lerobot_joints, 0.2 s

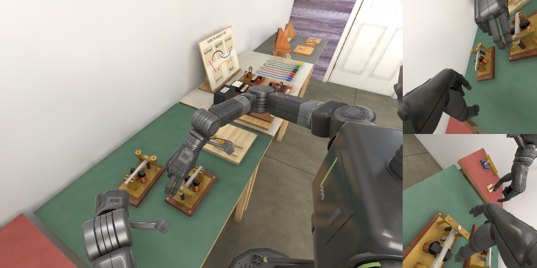R joints 73 40 -73 109 73 -61 -16, 468 -58 124, 25 -6 -97, 20 98 -1, 96, tips 15 -10 124, 24 103 125, 6 104 125, -10 40 66, -21 39 60. L joints 67 40 -56 96 70 -60 -21, 571 130 162, 33 2 -94, -45 88 -14, 25, tips 15 -19 124, 15 -74 125, 6 -44 75, -10 -40 66, -21 -39 60. Torso joints 318. Base. Camera 268 327 713, 23 -71 -66, -95 -32 0
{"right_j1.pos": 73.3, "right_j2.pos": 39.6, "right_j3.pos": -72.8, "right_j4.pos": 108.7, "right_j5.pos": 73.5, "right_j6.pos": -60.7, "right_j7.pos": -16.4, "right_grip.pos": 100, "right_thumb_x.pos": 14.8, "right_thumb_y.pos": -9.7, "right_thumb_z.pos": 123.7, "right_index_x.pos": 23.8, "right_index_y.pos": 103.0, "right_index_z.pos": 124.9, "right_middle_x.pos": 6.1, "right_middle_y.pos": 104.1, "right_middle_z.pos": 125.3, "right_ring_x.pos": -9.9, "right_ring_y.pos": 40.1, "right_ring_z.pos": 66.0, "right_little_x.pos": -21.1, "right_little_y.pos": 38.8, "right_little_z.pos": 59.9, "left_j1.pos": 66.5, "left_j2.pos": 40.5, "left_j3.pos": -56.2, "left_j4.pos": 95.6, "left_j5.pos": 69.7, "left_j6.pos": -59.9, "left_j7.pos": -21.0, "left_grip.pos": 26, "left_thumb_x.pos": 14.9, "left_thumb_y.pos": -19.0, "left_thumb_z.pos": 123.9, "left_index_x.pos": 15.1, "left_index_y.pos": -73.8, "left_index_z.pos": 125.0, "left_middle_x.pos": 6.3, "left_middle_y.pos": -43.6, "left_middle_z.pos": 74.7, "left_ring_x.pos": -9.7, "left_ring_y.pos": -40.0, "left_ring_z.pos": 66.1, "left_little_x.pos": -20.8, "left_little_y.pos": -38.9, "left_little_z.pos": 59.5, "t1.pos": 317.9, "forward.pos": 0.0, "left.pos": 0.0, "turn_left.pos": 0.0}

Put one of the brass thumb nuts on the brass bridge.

{"right_j1.pos": 73.1, "right_j2.pos": 44.7, "right_j3.pos": -72.3, "right_j4.pos": 109.1, "right_j5.pos": 78.3, "right_j6.pos": -59.7, "right_j7.pos": -20.6, "right_grip.pos": 77, "right_thumb_x.pos": 14.8, "right_thumb_y.pos": 3.3, "right_thumb_z.pos": 124.7, "right_index_x.pos": 23.8, "right_index_y.pos": 89.0, "right_index_z.pos": 125.9, "right_middle_x.pos": 6.0, "right_middle_y.pos": 92.1, "right_middle_z.pos": 125.2, "right_ring_x.pos": -9.9, "right_ring_y.pos": 40.1, "right_ring_z.pos": 66.2, "right_little_x.pos": -20.8, "right_little_y.pos": 38.7, "right_little_z.pos": 59.8, "left_j1.pos": 66.7, "left_j2.pos": 40.5, "left_j3.pos": -56.2, "left_j4.pos": 95.7, "left_j5.pos": 69.7, "left_j6.pos": -60.0, "left_j7.pos": -20.8, "left_grip.pos": 26, "left_thumb_x.pos": 14.8, "left_thumb_y.pos": -18.8, "left_thumb_z.pos": 123.9, "left_index_x.pos": 15.0, "left_index_y.pos": -73.9, "left_index_z.pos": 125.0, "left_middle_x.pos": 6.5, "left_middle_y.pos": -43.2, "left_middle_z.pos": 73.9, "left_ring_x.pos": -9.8, "left_ring_y.pos": -40.1, "left_ring_z.pos": 65.9, "left_little_x.pos": -20.6, "left_little_y.pos": -38.8, "left_little_z.pos": 59.6, "t1.pos": 316.9, "forward.pos": 0.0, "left.pos": 0.1, "turn_left.pos": 0.0}
